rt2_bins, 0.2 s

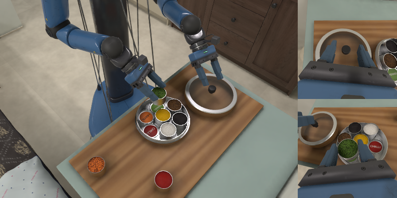R 411 -40 898, 66 45 -61, 57 -82 0, 56. L 453 178 888, 79 1 -61, 2 -100 0, 58. Camera 897 -353 1613, -53 30 -80, 48 88 1

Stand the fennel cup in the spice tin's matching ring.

0 128 128 111 128 128 128 134 128 128 128 128 128 128 98
